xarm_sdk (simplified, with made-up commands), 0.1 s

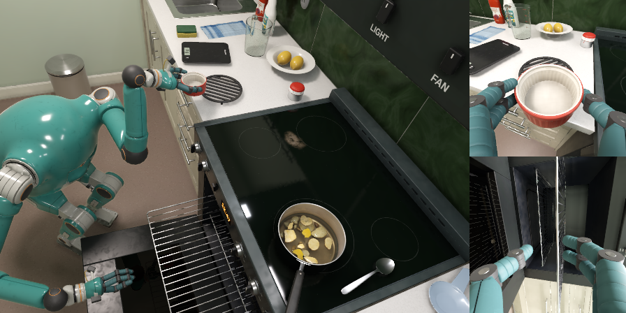R 558 -282 542, 67 71 -22, 15 16 97, 41, tips 0 -30 145, 12 29 147, -12 29 146. L 511 294 1022, 42 79 -44, 88 -48 -1, 83, tips 0 52 146, 12 -49 147, -12 -47 147. Camera 975 -590 1764, -18 63 -75, 92 38 10
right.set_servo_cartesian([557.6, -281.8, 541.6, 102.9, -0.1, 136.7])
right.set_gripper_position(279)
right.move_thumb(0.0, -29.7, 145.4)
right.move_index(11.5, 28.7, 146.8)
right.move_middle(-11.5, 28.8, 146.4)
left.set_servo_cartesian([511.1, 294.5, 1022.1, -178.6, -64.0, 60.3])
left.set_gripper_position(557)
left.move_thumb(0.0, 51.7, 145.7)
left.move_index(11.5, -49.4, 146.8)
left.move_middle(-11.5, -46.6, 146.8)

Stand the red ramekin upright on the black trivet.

right.set_servo_cartesian([557.6, -281.7, 541.5, 102.9, -0.1, 136.7])
right.set_gripper_position(283)
right.move_thumb(0.0, -29.5, 145.9)
right.move_index(11.5, 29.0, 146.9)
right.move_middle(-11.5, 29.0, 147.1)
left.set_servo_cartesian([524.3, 319.8, 1020.1, -178.6, -64.0, 60.3])
left.set_gripper_position(456)
left.move_thumb(0.0, 11.4, 137.9)
left.move_index(11.5, -16.4, 141.9)
left.move_middle(-11.5, -16.7, 142.0)
